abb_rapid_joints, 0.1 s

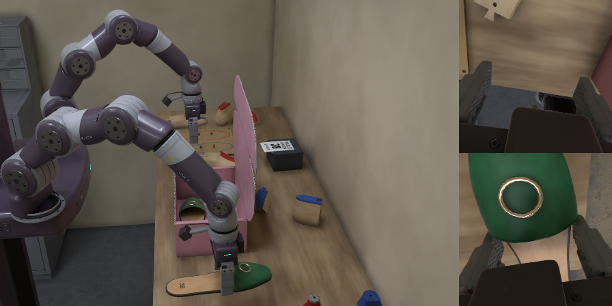R joints 21 43 18 74 0 46 -26, 511 -364 111, 0 0 -100, 8 -100 0, 79. L joints 16 28 17 91 0 45 -16, 471 306 171, 0 0 -100, 1 -100 0, 94. Torso joints 711. Base. Camera 421 -1293 949, 10 88 -47, 99 -11 0
T_ROB_R: MoveAbsJ [21.4,42.9,17.6,73.6,0.4,46.0,-26.3], vmax, fine, tool0;
T_ROB_R: g_MoveTo 79.0;
T_ROB_L: MoveAbsJ [16.1,27.9,16.7,90.6,0.2,44.8,-15.8], vmax, fine, tool0;
T_ROB_L: g_MoveTo 93.5;
Set_torso [711.1];
Set_base [0.0,0.0,0.0];

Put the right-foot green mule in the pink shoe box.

T_ROB_R: MoveAbsJ [21.3,37.9,17.7,77.1,0.4,47.3,-28.2], vmax, fine, tool0;
T_ROB_R: g_MoveTo 68.9;
T_ROB_L: MoveAbsJ [16.1,27.9,16.7,90.7,0.2,44.7,-15.8], vmax, fine, tool0;
